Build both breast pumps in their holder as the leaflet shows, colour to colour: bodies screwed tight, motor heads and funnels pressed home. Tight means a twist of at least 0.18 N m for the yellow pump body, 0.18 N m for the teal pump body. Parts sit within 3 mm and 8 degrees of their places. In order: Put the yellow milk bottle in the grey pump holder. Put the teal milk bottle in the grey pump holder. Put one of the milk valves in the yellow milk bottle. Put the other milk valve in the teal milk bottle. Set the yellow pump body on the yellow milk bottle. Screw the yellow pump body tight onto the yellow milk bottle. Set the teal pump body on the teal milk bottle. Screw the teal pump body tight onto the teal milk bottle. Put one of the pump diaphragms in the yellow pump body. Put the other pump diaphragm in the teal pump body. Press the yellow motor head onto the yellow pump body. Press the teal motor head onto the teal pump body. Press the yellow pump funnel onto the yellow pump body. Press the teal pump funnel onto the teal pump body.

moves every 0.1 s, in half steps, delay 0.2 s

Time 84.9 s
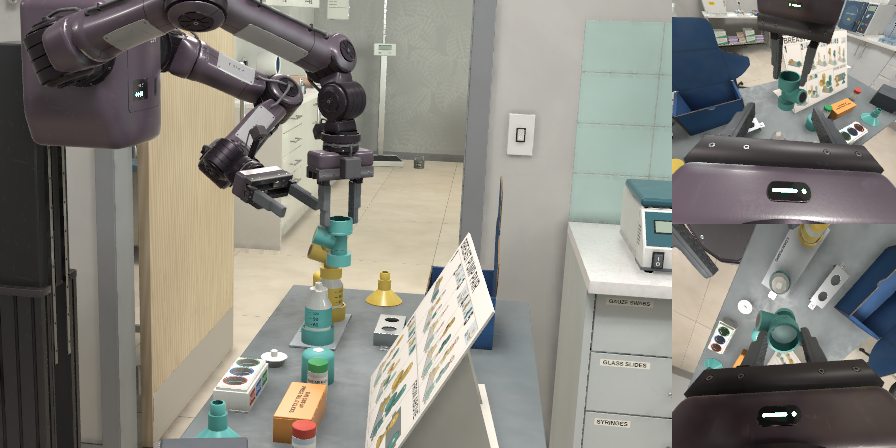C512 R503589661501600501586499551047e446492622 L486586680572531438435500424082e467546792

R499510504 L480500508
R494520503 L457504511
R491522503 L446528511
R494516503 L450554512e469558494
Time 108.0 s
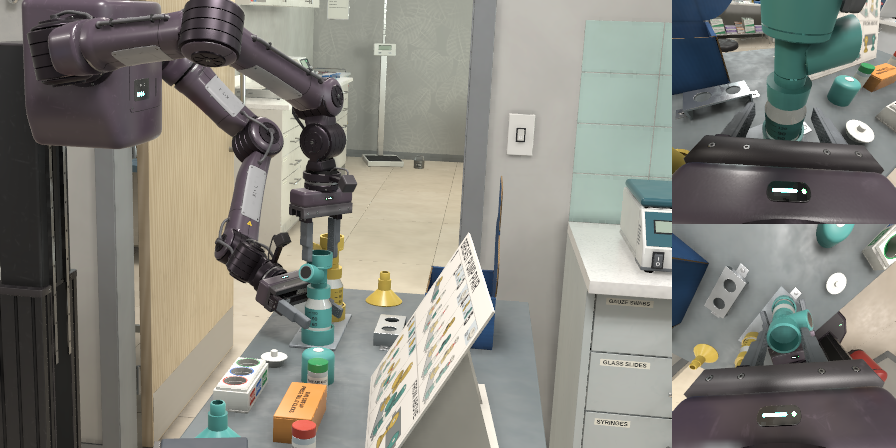C512 R495608673500600500417500444047e451505624 L499637671572531438435500424082e457568773

R497498500500582500500
R499498501500582500500
R499498501500574500500
R497498500500562500500e501510501
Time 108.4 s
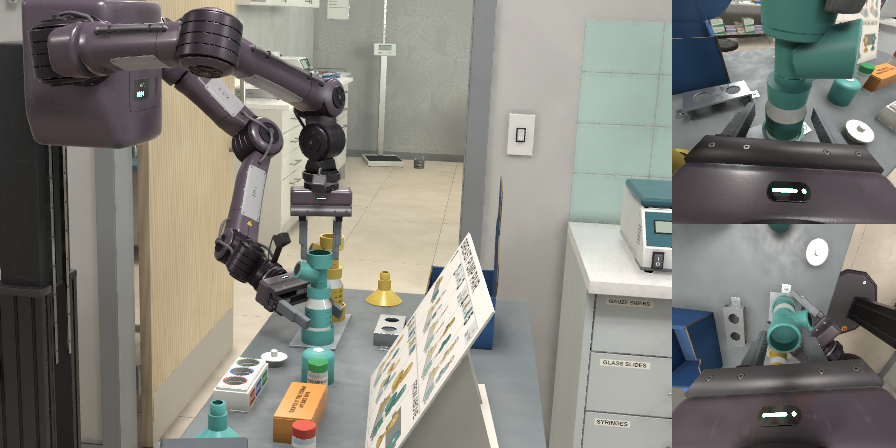C512 R495608673500600500400500502047e450510622 L499637671572531438435500424082e456568773

R496498501500546500500
R499498501500530500500e503498506
R497498500500516500528
R497498500500506500500
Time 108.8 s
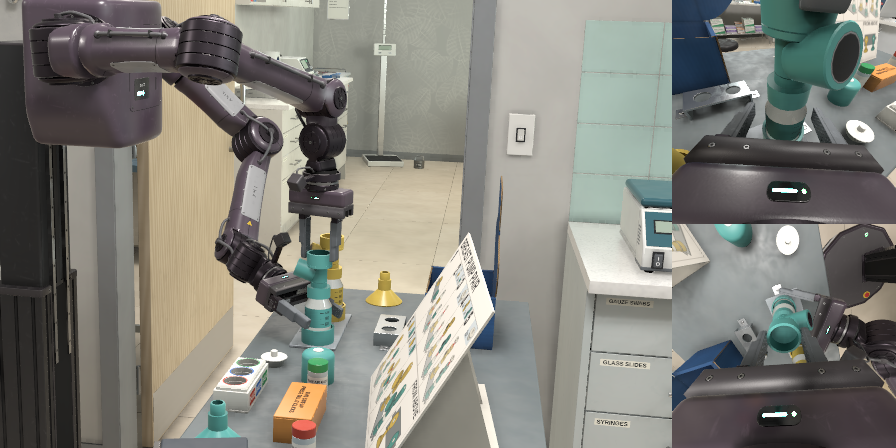C512 R495608673500600500410500544047e450512621 L499637671572531438435500424082e456568773

hold
hold
hold
hold
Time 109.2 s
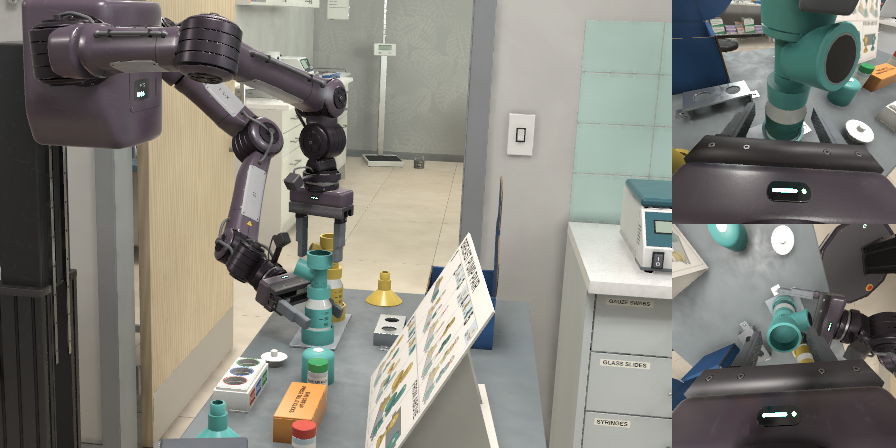C512 R495608673500600500412500548071e450512621 L499637671572531438435500424082e457568773

R497488503 L490496507
R497470503e499476501 L477490520
R489458491499486496460e490462490 L461482538
R475454474497462491460e475460466 L449474553
